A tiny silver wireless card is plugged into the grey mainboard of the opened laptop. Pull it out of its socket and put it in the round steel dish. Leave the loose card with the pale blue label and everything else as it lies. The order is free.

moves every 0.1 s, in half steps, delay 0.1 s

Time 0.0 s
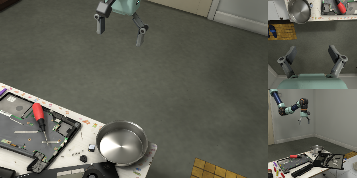C544 R497594397500600500407500537096e493560470

hold
B504500500
B515502500
B529503500
B543504500
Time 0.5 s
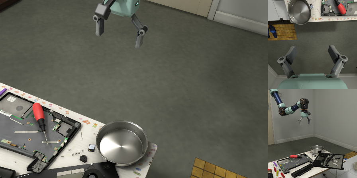C544 R495594392500600500407500537096e492560464

B554505500
B559506499
B562507499
B558506500
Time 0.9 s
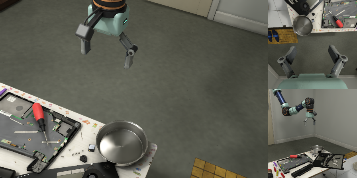C544 R488594367500600499407500537096e485560440

B551505500
B541504500
B528503500
B513502500
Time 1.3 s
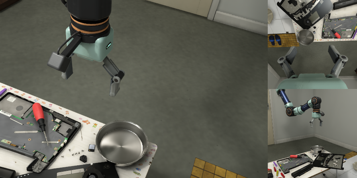C544 R483594349500600500407500537096e480560422

hold
hold
hold
hold
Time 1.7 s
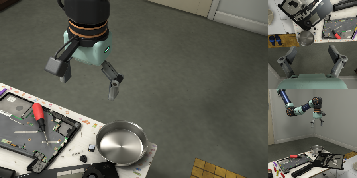C544 R483594349500600500407500537096e480560422

hold
R491510511500502500460
R480524523500502500460
R463544541500502500460
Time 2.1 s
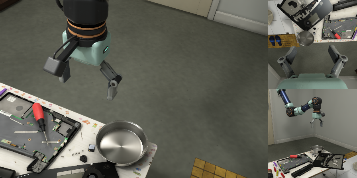C544 R481596351500600500408500538091e479562425

R452558556500504500460
R444570565500504500460
R445574563500502500463
R445580563500502500500
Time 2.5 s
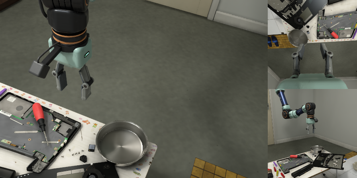C544 R470611364501600500408501540037e476568439

R447582560499504502500
R453586554
R458590550501504503500
R462596543
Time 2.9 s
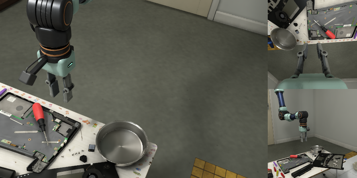C544 R459629376500600500409500542029e475571451

R471596534500502500500
R481586521
R489572512
R495552504
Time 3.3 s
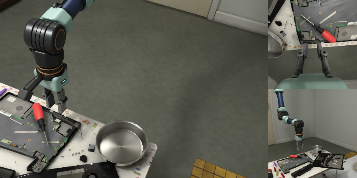C544 R454648381501600500410500543029e474571452

R499532502
R500514500
R500504500
hold
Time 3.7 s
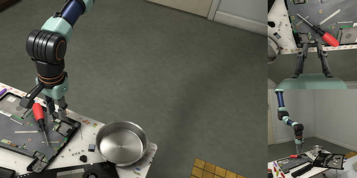C544 R454653382500600500410500543029e474571452

R500500500
R500502500
R498512499
R498524499
R501530498
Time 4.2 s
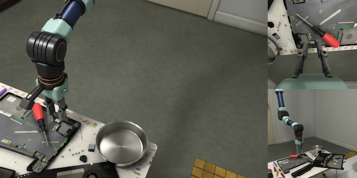C544 R454655381500600500410500543029e473571451

R500530500
R500522500
R500512500
hold
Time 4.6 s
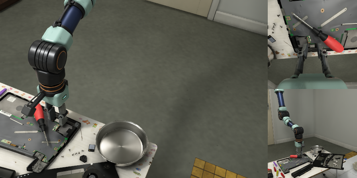C544 R454660381500600500410500543029e473570449

R500502500
R500502500500500500471
R500500500
hold
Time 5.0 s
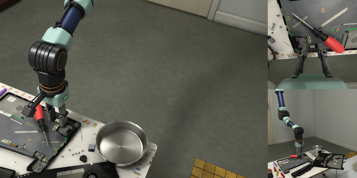C544 R454660381500600500410500543023e473570448

hold
hold
hold
hold
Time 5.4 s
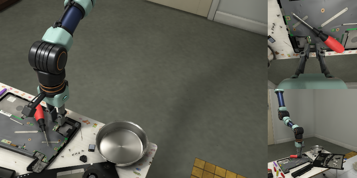C544 R454660381500600500410500543018e473570449

hold
R500496500
R500492500
R500486500
R500478500
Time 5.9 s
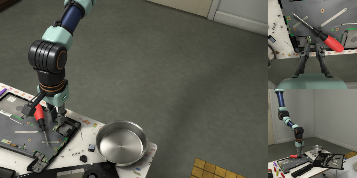C544 R454659382500600500410500543018e473571449

R500472500
R500468500
R500474500
R500484500
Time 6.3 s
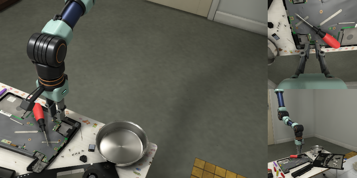C544 R454653381500600500410500543018e474571452

R500494500
R500498500
hold
hold
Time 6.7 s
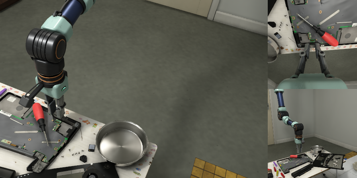C544 R454652381500600500410500543018e474571452

R512494495
R528488488
R554486478
R574486471
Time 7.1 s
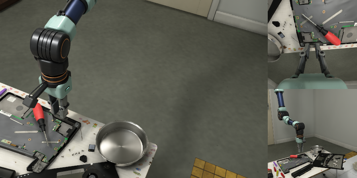C544 R460650379500600500410500543018e475571451

R590490464
R595494462
R595498462
R595500462
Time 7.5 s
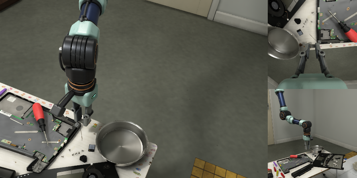C544 R480648371499600500410499543018e478570445

R596504461
R593510463
R577524470
R560536477
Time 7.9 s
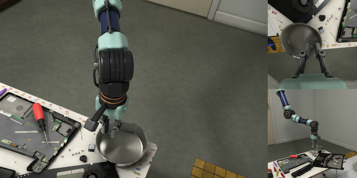C544 R499651364499600500410499543018e485566434

R534540485
R513536494
R502528501
R500516500
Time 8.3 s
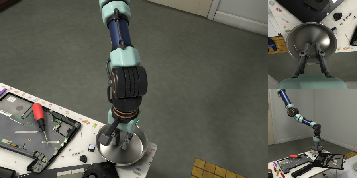C544 R503658362500600500410500543018e488562427

hold
hold
hold
R500500500500500500522
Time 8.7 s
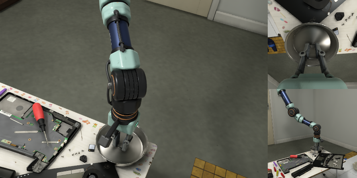C544 R503659362500600500410500543018e488562426

hold
hold
hold
hold
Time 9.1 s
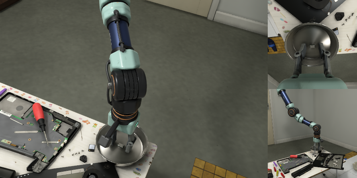C544 R503659362500600500410500543040e488562426

R500490500
R500476500500500500528
R500456500
R500440500500500500540
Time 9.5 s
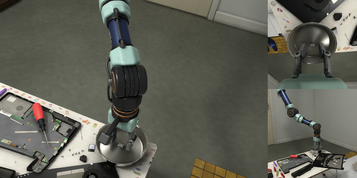C544 R503654362500600500410500543051e487564430

R500428500500500500540
R499426502500500500533
R500440500
R500462500
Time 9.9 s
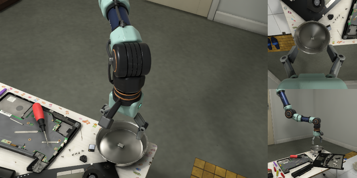C544 R503639362501600499410501543096e485566436

R500482500
hold
R500500500
hold
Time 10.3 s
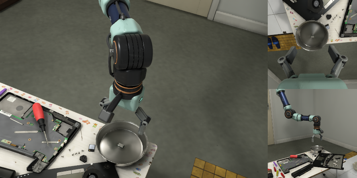C544 R503637362500600499410501543096e485567436

hold
hold
hold
hold
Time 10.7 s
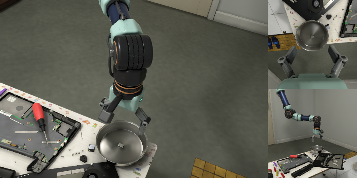C544 R503637362500600500410501543096e485566436

hold
hold
hold
hold
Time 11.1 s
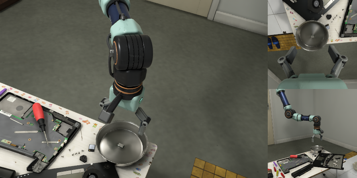C544 R503637362500600500410501543096e485566436

done
